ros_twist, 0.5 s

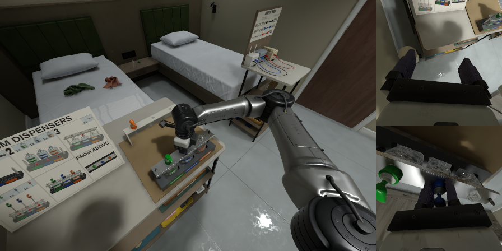R 434 -297 135, 0 0 -100, 38 -93 0, 28. L 335 398 327, 61 -48 -63, -57 -82 7, 94. Base. Head -49 47. Camera 212 -60 625, 44 -51 -74, -76 -65 0

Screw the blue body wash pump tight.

right_twist: {linear: {x: 0.000, y: -0.001, z: -0.001}, angular: {x: 0.00, y: -0.01, z: -1.62}}
right_gripper: {position: 0.000}
left_twist: {linear: {x: 0.000, y: 0.000, z: 0.000}, angular: {x: 0.00, y: 0.00, z: 0.00}}
left_gripper: {position: 0.094}
cmd_vel: {linear: {x: 0.000, y: 0.001}, angular: {z: 0.000}}
head: {pan: 0.00, tilt: 0.00}
